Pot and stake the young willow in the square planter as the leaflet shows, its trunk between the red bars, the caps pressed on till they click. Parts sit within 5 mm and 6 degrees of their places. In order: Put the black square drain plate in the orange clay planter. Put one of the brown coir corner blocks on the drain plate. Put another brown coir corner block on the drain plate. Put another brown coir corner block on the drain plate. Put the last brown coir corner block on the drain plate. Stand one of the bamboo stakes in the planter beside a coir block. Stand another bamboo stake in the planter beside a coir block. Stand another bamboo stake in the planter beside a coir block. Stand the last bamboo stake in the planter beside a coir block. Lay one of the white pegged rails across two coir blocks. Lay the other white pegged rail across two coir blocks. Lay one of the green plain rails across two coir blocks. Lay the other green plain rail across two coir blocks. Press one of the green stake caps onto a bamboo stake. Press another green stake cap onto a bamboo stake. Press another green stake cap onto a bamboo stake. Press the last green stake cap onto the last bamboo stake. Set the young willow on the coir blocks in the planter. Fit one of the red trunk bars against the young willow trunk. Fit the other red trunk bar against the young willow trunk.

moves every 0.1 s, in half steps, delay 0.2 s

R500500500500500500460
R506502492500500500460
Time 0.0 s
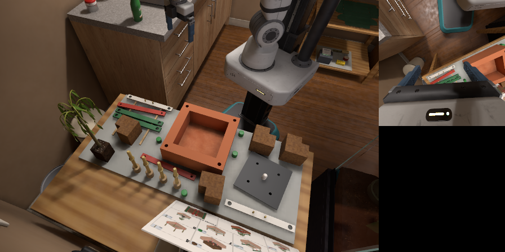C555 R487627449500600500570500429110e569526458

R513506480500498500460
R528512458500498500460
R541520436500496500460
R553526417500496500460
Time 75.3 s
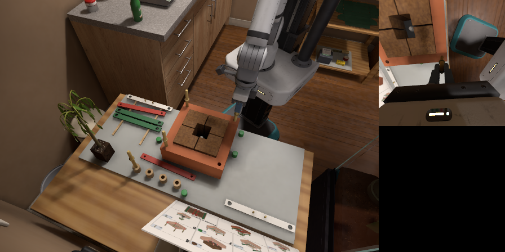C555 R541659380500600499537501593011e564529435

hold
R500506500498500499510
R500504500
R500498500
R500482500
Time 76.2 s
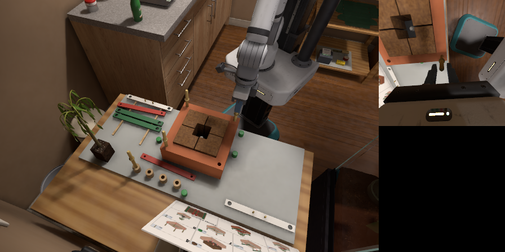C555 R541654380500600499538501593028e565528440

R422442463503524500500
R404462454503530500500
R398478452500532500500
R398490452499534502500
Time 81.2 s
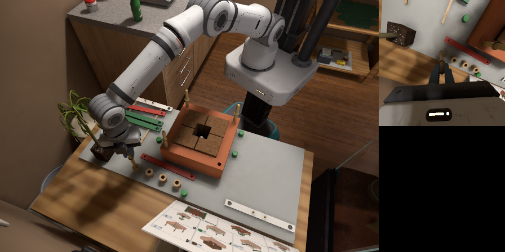C555 R446663336500600500599500515011e511577398

R575440498
R598448499
R607456498
R608466496
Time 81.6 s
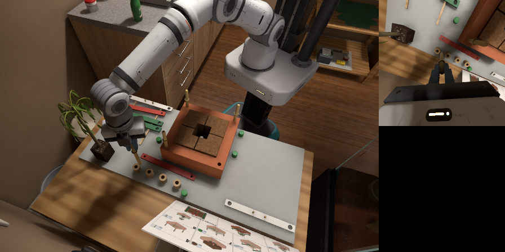C555 R457650336499600500599501514011e520564401

R611470496
R611472496
R612474497
R612478497
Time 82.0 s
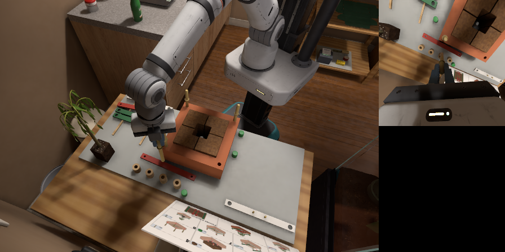C555 R479643335499600500599501515011e534551405

R613482496
R612486494
R608492496
R594504498
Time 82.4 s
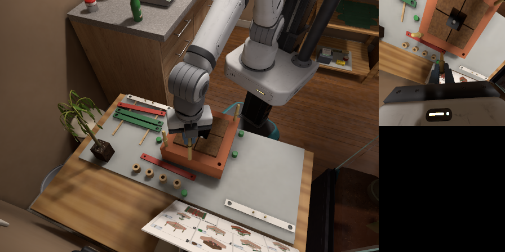C555 R503639334499600500599501514011e547544408

R575514498
R545522498
R521520499
R507512501
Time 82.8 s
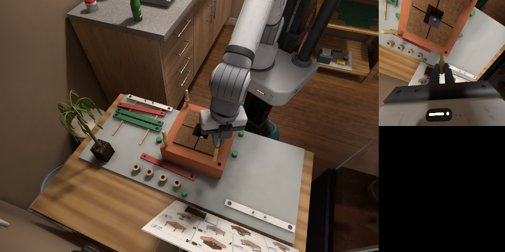C555 R521640333499600500599501515011e554541409

hold
R500500500
hold
hold
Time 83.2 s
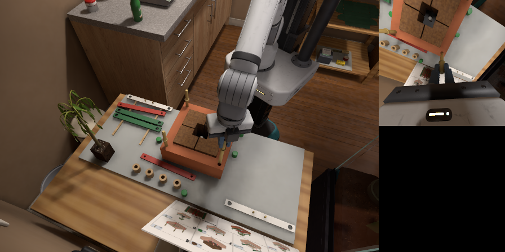C555 R522643333500600500599500515011e554541409

R500508497
R500516497
R501518498
R500518500
R500518500
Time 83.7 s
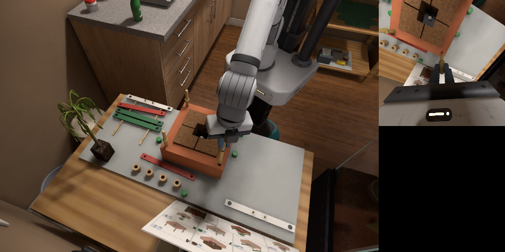C555 R522645332500600500599500515011e553542408

R500524500
R500534500
R500542500
R500546500
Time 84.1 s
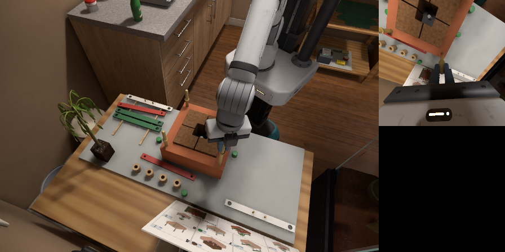C555 R522649332500600500599500515011e552544406

R500540500
R500528500
R500518500
hold
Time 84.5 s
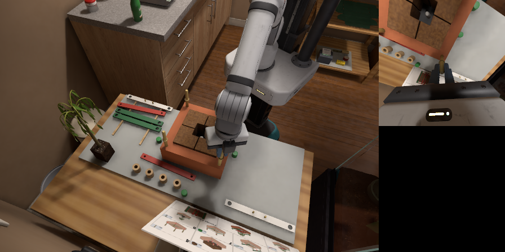C555 R522658332500600500599500515011e551546402

R502502501
hold
hold
R500502500500500500510
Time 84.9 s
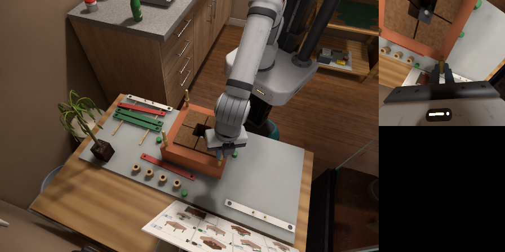C555 R522660332500600500599501515011e551547402

R500502500500500500509
hold
hold
R499492502
